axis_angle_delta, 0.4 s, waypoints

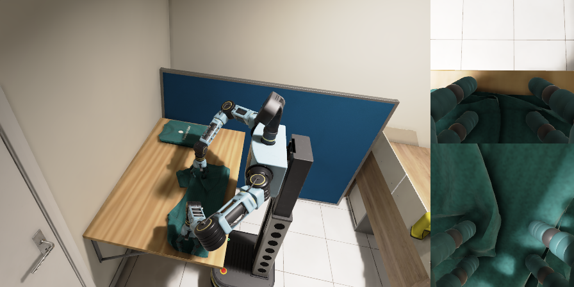R 406 -187 38, 0 0 -100, 94 34 0, 47, tips 18 -31 131, 19 32 131, -19 31 131, -19 -31 131. L 343 327 36, 0 42 -91, 100 0 0, 46, tips 18 31 131, 19 -31 131, -19 -32 131, -19 31 131. Base. Camera 179 992 1259, 9 -78 -62, -98 -18 8

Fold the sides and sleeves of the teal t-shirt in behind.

right position: 0.0 0.0 10.3; gripper: 4.7; thumb: 0.0 0.0 0.0; index: 0.0 0.1 0.0; middle: 0.0 0.0 0.0; ring: 0.0 0.0 0.0
left position: 0.0 0.0 10.3; gripper: 4.6; thumb: 0.0 0.0 0.0; index: 0.0 0.0 0.0; middle: 0.0 0.0 0.0; ring: 0.0 0.0 0.0
base: 0.0 0.0 0.0
